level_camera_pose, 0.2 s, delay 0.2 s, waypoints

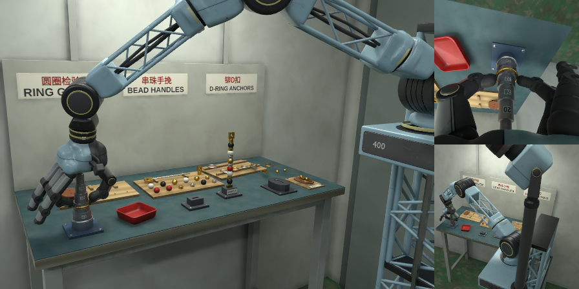R -335 362 890, -13 98 16, -78 0 -63, 38, tips 0 -32 158, 30 106 171, 0 30 160, -30 106 171. Base. Camera 1257, 1 22 98, 100 -3 0
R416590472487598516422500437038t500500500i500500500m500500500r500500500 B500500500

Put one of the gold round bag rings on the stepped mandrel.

R416592473478594527422500437024t500503499m500496499
